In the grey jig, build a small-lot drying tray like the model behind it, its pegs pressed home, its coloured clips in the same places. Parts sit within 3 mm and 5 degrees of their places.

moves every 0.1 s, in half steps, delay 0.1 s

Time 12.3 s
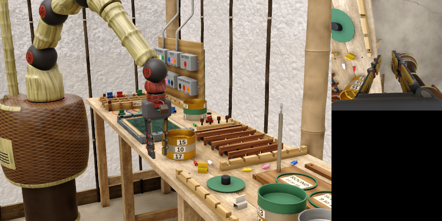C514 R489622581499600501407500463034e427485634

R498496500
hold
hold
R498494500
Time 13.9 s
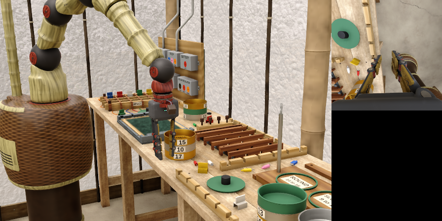C514 R497621574500600500407500464034e433486628

B502451500
B503450500
B503451500
B502454500
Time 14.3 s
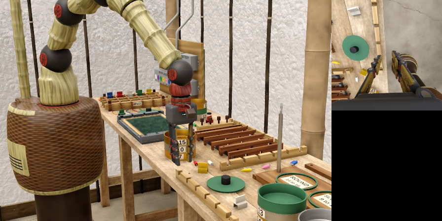C514 R511621561500600500407500464034e447485616

B501459500
B501466500
B501474500
B501484500
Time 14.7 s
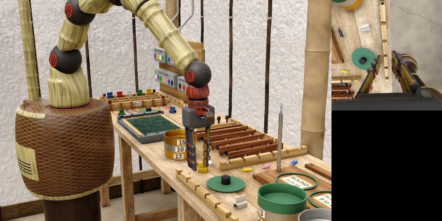C514 R523621550500600500407500464034e459485605

hold
hold
hold
hold
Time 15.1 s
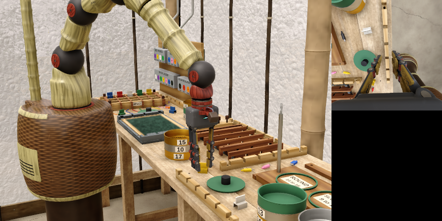C514 R524621549500600500407500464034e462484602

hold
hold
hold
hold
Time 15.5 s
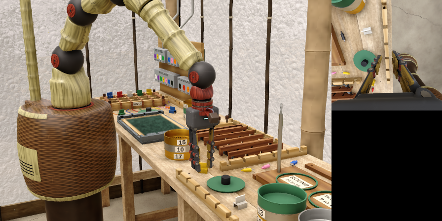C514 R524621548500600500407500464034e463485602

R496518502
R496542502
R496568504500498500500
R498574502
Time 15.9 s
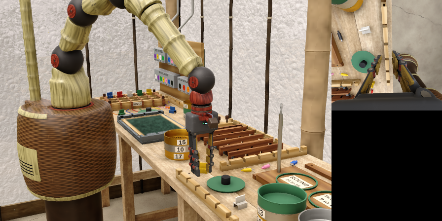C514 R524627549500600500407500464034e464487601

R496574504
R496566502500500498476
R496550500
R496536500
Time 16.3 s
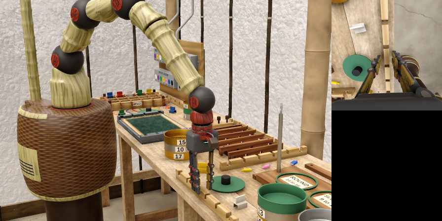C514 R524642549500600501407500463034e467496597

R498516500498500500500
hold
hold
R496498502
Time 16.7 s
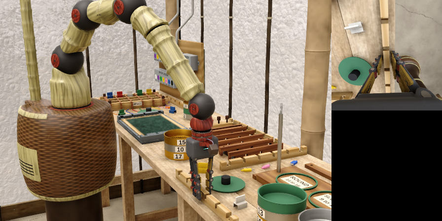C514 R524645549500600500407500463019e469500597

hold
hold
R496464500
R496426502
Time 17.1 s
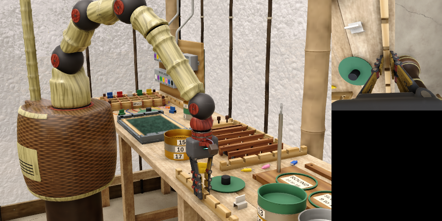C514 R524645549500600500407500463018e469500597

R496384506
R489374520
R478394555
R466428591
